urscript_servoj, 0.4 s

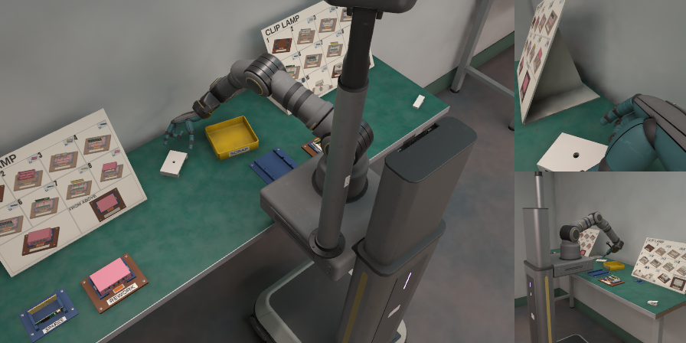R joints -16 65 -15 77 -91 -63 107, 531 231 65, -43 58 -69, 80 60 0, 48, tips 12 -2 104, 13 81 106, 5 36 62. Torso joints 578. Base. Camera -498 701 1252, 51 -39 -77, -61 -79 -1
servoj([-0.2864, 1.1290, -0.2584, 1.3411, -1.5819, -1.1054, 1.8672])
rq_move(103)
set_thumb([0.012, -0.002, 0.104])
set_index([0.013, 0.081, 0.106])
set_middle([0.005, 0.036, 0.062])
set_torso([0.578])
set_base([0.000, 0.000, 0.0000])

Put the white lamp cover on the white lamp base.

servoj([-0.2862, 1.1311, -0.2584, 1.3382, -1.5818, -1.1049, 1.8685])
set_index([0.012, 0.081, 0.106])
set_base([-0.001, 0.000, 0.0000])
